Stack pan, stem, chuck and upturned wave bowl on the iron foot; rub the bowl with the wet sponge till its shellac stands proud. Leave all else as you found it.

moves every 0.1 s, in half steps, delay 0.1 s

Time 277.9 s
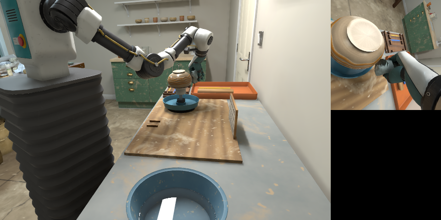C521 R539563528528596495447520582000t516546621i522558625m504556625r487551622l472554609e480534468

R442474534508470491500
R470488508503484497500
R490494498
R496498498501498502500
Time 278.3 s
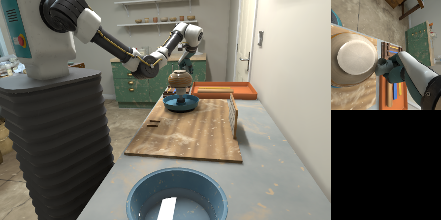C521 R529558535533594504433521572000t516546621i522559625m504556625r487551622l472554609e475536473

R496498501
hold
hold
hold
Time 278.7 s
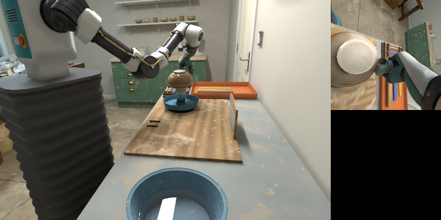C521 R529559536533594505433520571000t516546621i522559625m504556625r487551622l472554609e475536473

R518486474505514493500
R541476449509528489500
R541476428509536489500
R524482432508534491500
